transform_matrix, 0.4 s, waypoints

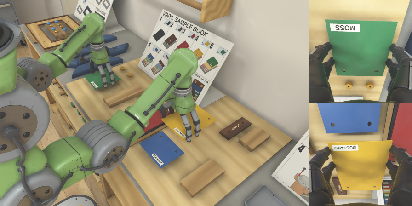R 531 -116 857, 7 -1 -100, -1 100 -1, 114, tips 18 -66 148, 18 64 148, -18 64 148, -18 -65 148. L 460 345 816, 0 1 -100, 0 100 1, 114, tips 18 65 148, 18 -64 148, -18 -64 148, -18 65 148. Base. Camera 120 -510 1447, 45 60 -66, 81 -59 2
right matrix: -0.998 -0.007 0.067 0.531 -0.007 1.000 -0.005 -0.116 -0.067 -0.006 -0.998 0.857; gripper: 0.114; thumb: 0.018 -0.066 0.148; index: 0.018 0.064 0.148; middle: -0.018 0.064 0.148; ring: -0.018 -0.065 0.148
left matrix: -1.000 -0.004 0.005 0.460 -0.004 1.000 0.006 0.345 -0.005 0.006 -1.000 0.816; gripper: 0.114; thumb: 0.018 0.065 0.148; index: 0.018 -0.064 0.148; middle: -0.018 -0.064 0.148; ring: -0.018 0.065 0.148
base: 0.000 0.000 0.000

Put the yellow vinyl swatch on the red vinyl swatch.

right matrix: -0.998 -0.009 0.055 0.426 -0.009 1.000 -0.002 -0.005 -0.055 -0.003 -0.998 0.857; gripper: 0.099; thumb: 0.018 -0.044 0.151; index: 0.018 0.029 0.150; middle: -0.018 0.030 0.150; ring: -0.018 -0.029 0.150
left matrix: -1.000 -0.004 0.006 0.460 -0.004 1.000 0.004 0.346 -0.006 0.004 -1.000 0.816; gripper: 0.099; thumb: 0.018 0.042 0.151; index: 0.018 -0.027 0.150; middle: -0.018 -0.027 0.150; ring: -0.018 0.027 0.150
